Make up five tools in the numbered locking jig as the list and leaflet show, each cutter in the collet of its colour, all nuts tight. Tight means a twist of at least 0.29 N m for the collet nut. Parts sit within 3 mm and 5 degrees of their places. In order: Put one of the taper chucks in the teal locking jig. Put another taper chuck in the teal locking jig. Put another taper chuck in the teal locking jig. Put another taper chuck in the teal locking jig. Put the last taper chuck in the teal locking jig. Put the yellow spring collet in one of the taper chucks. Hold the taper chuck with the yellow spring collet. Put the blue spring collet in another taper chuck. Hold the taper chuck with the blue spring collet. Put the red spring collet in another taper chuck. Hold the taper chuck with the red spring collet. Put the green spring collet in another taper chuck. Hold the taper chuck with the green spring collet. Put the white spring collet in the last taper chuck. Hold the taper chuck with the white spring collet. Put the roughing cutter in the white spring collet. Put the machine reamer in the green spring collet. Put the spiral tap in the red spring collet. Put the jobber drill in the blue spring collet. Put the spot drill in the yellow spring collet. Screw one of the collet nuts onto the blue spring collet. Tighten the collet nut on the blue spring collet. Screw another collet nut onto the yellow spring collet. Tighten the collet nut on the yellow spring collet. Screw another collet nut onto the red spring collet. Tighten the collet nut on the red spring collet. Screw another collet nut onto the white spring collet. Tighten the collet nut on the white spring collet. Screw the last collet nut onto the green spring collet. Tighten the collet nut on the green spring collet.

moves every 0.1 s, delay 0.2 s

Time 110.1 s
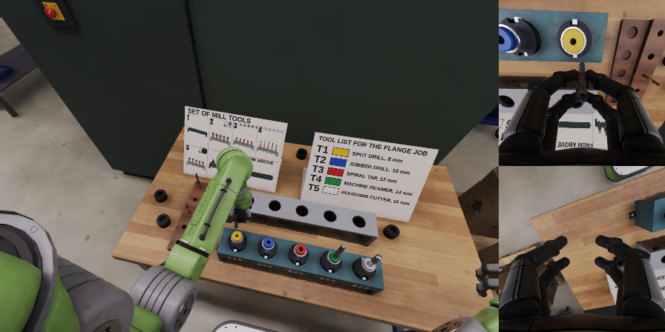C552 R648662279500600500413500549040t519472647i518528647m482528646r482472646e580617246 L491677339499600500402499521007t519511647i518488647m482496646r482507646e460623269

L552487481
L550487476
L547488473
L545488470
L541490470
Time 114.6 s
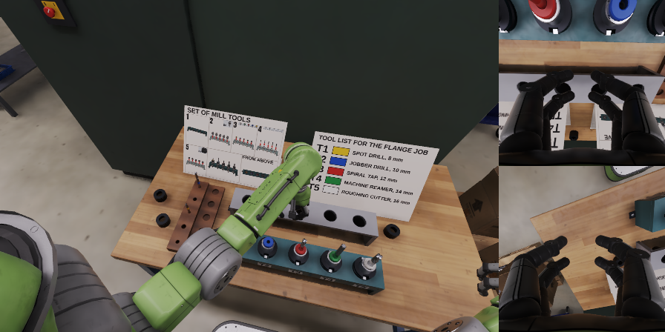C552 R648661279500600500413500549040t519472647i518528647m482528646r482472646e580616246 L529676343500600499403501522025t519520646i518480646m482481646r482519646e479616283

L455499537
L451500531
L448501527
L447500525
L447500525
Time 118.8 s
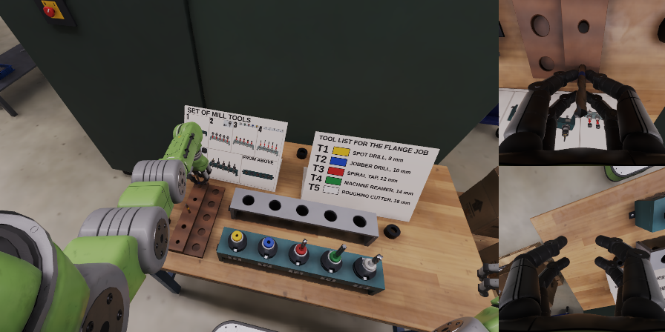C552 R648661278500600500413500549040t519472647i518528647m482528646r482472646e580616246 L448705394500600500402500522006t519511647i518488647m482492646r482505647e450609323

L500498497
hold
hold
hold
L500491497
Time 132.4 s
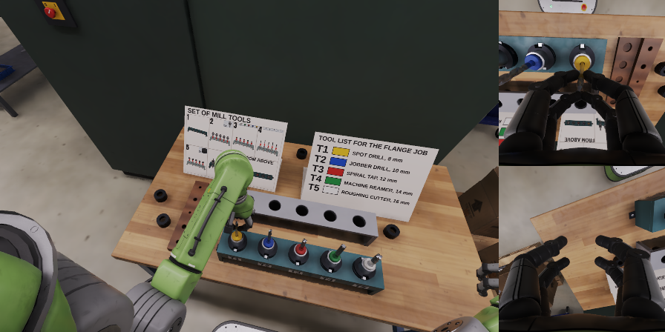C552 R648662279500600500413500549040t519472647i518528647m482528646r482472646e580616246 L490668328499600500402499522003t518508647i518489647m482493646r482506646e456619260

L498520499
L498518499t500496499i500508497m500505498r500495498
L499511499t500499499i500503499m500502499r500498499
Lt500501500i500499500m500499500r500501500
Li500498500m500499500r500501500
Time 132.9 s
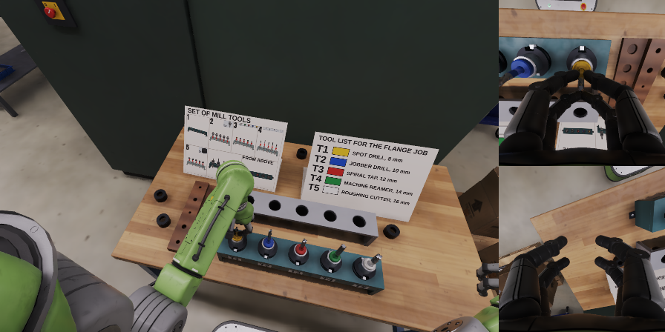C552 R648662279500600500413500549040t519472647i518528647m482528646r482472646e580616246 L489677328499600500402499522003t518509647i518489647m482493646r482506646e455623260

Lt500501500i500498500m500498500r500502500
Lt500502500i500497500m500497500r500503500
Lt500506500i500495500m500494500r500507500
Lt500511499i500491500m500490500r500511500
Lt500508500i500494500
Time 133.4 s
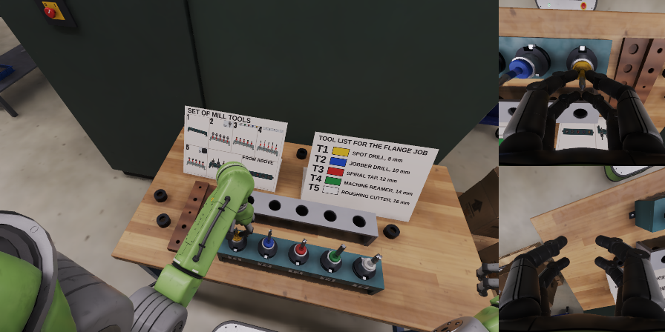C552 R648662279500600500413500549040t519472647i518528647m482528646r482472646e580616246 L490678328499600500402499522009t518512647i518486647m482490646r482509646e455624260

Lt500504500i500497500m500494501r500507501
L499498500m500497501
L500491503
L502481506500500499500m500499500
L505469511
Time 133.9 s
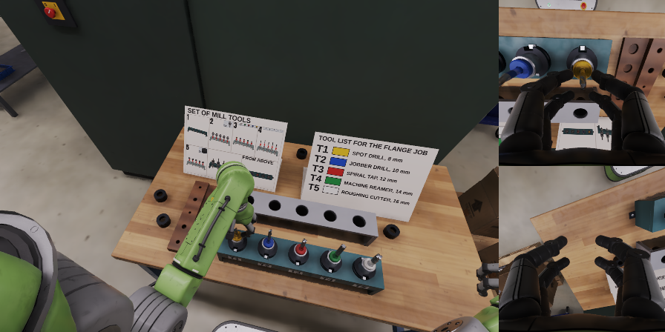C552 R648662279500600500413500549040t519472647i518528647m482528646r482472646e580616246 L490677328499600500402499522025t518521647i518480647m482481647r482519647e455624260

L506463513
L505466512
L503475509e506491513
L501487504e504498508
Le502500504
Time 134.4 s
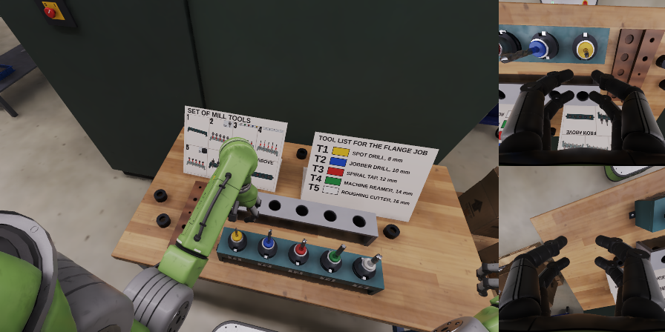C552 R648662279500600500413500549040t519472647i518528647m482528646r482472646e580616246 L492662334500600500402500522025t518521647i518480647m482480647r482520647e458617266

hold
hold
B501501500
B505509500
B512522501
B518534501
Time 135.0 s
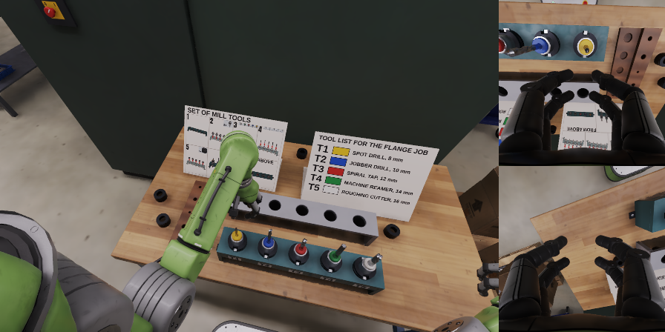C552 R648661279500600500413500549040t519472647i518528647m482528646r482472646e580616246 L493660335500600500402500522025t518521647i518480647m482480647r482520647e459616268

B521538501
B519533500
B512521500
hold
hold
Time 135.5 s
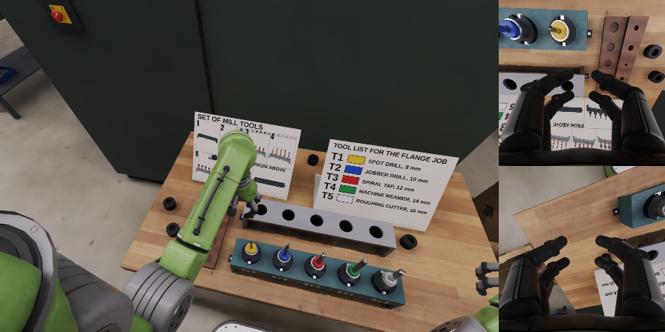C552 R647661279500600500413500549040t519472647i518528647m482528646r482472646e581616246 L493660335501600500402501522025t518521647i518480647m482480647r482520647e460616267

hold
hold
hold
hold
hold
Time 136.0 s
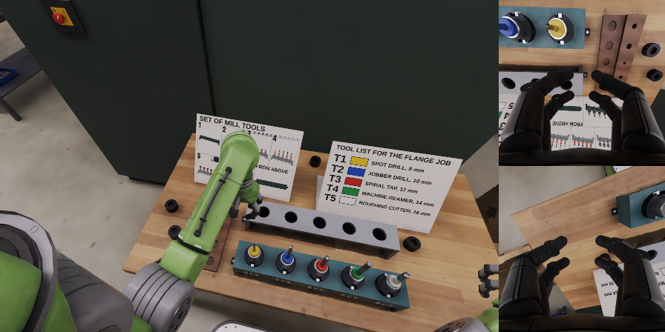C551 R647662279499600501413499549040t519472647i518528647m482528646r482472646e578616248 L492659335500600501402499522025t518521647i518480647m482480647r482520647e457616269

hold
hold
hold
L494503501501497500500t500502500i500497500m500497500r500503500
L482509507501494500500t500508500i500492500m500491500r500509500
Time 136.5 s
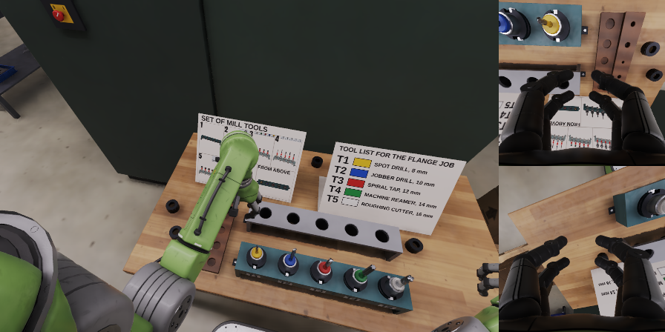C552 R648661278500600500413500549040t519472647i518528647m482528646r482472646e581616245 L493660334500600500402500522025t518521647i518480647m482480647r482520647e460616267

L468517514500489500500t500513500i500486500m500486500r500514500
L459522518500486500500t500513500i500487500m500487500r500513500
L455525520500485500500m500491500
L454526520501485500500
L454525519501485501500
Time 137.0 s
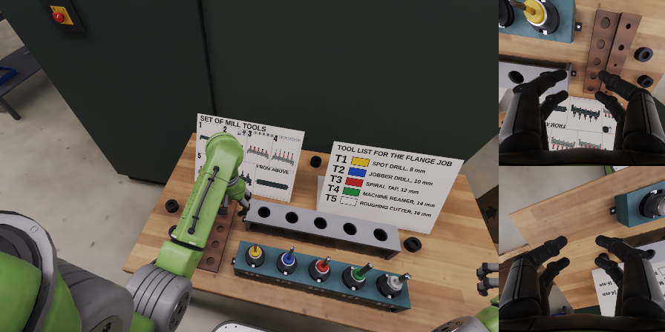C552 R648661279500600500413500549040t519472647i518528647m482528646r482472646e580616246 L482666340500600500400500508048t518532647i518468647m482468647r482532647e457619269

L454525519501485501500
L454525520501485501500
L453526521501485500500
R498499500 L453526521501485500500
L453526520501485501500
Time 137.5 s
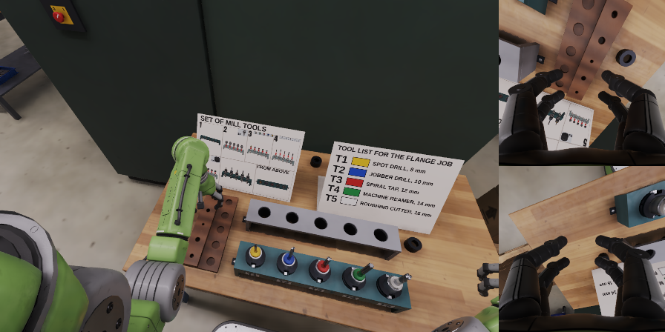C552 R648661279500600500413500549040t519472647i518528647m482528646r482472646e580616246 L459679351500600500402500482055t518536647i518465647m482464647r482535647e453624274

L453526520501485501500
L454525520501485501500
L455524519501485501500
L459523518501485501500
L467518514501488501500
